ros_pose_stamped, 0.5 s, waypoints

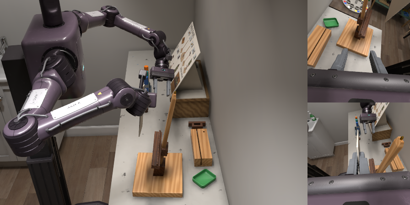R 350 -221 468, 11 88 -45, 98 -17 -8, 3. L 465 97 276, -14 -80 -59, -96 -3 26, 50. Base. Camera 287 -1319 1161, 8 83 -55, 99 -12 -4
right_pose: {position: {x: 0.3498, y: -0.2211, z: 0.4677}, orientation: {x: -0.666, y: -0.533, z: -0.375, w: 0.364}}
right_gripper: {position: 0.0032}
left_pose: {position: {x: 0.4645, y: 0.0972, z: 0.2761}, orientation: {x: 0.678, y: -0.577, z: 0.232, w: 0.392}}
left_gripper: {position: 0.0497}
base: {forward: 0.0000, left: 0.0000, turn_left: 0.000}

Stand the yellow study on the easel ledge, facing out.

right_pose: {position: {x: 0.3968, y: -0.1282, z: 0.4600}, orientation: {x: -0.741, y: -0.583, z: -0.147, w: 0.299}}
right_gripper: {position: 0.0000}
left_pose: {position: {x: 0.4649, y: 0.0973, z: 0.2759}, orientation: {x: 0.678, y: -0.577, z: 0.232, w: 0.392}}
base: {forward: -0.0002, left: 0.0000, turn_left: 0.000}
